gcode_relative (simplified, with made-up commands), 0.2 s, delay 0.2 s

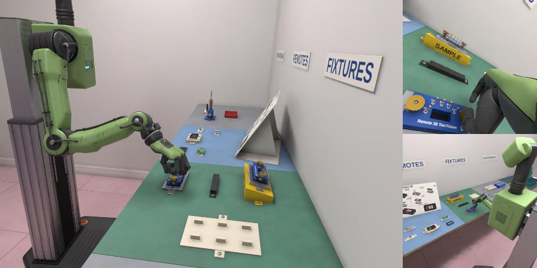R 542 -311 48, 14 -7 -99, 91 -39 16, 4, tips 17 33 106, 18 61 108, 7 43 74, -10 40 66. Base. Camera 646 -1129 475, -3 95 -31, 100 4 4

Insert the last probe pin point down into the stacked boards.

G91 G1 X-2.6 Y1.5 Z17.3 A1.6 B3.3 C-3.7 S26.7
M100 (thumb) -1.5 -6.4 0.2
M100 (index) -0.7 7.2 0.0
